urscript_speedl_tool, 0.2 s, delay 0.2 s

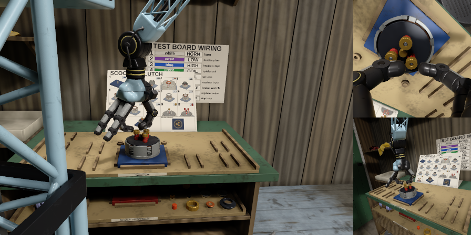R -126 292 837, 0 100 0, -75 0 -67, 20, tips 0 -23 158, 30 120 161, 0 20 160, -30 121 160. Camera 405, 1 28 96, 100 -4 0

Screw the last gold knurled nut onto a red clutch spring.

speedl(in_tool([0.001, 0.002, -0.001, 0.01, -0.01, -1.63]), a=5)
rq_move(222)
set_thumb([0.000, 0.000, 0.000])
set_index([0.000, 0.000, 0.000])
set_middle([0.000, 0.000, 0.000])
set_ring([0.000, 0.000, 0.000])
